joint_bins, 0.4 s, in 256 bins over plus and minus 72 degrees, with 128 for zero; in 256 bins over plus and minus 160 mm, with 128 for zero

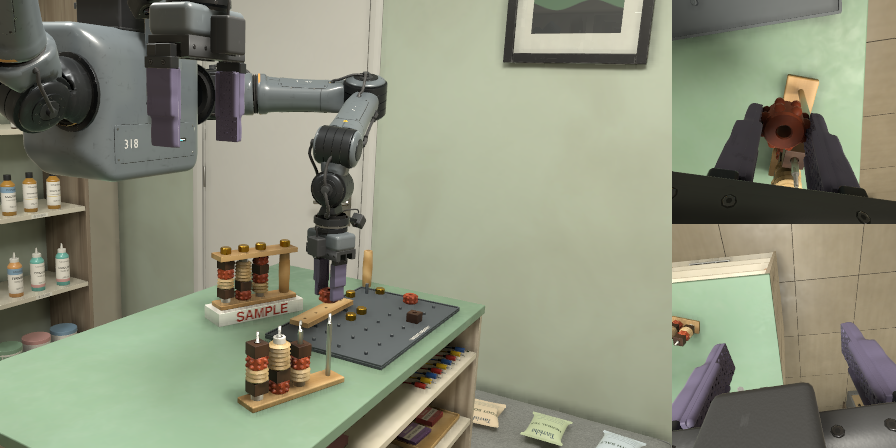R joints -30 147 25 79 -81 49 111, 511 -428 515, 0 0 -100, 0 -100 0, 94. L joints 93 31 -110 115 -72 -5 58, 398 135 173, 0 0 -100, 91 -41 0, 37. Torso joints 661. Base. Camera 926 -977 563, -41 89 -20, 90 43 4

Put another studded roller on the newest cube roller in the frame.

128 129 128 127 127 129 127 255 132 102 129 121 129 135 148 0 124 128 128 128
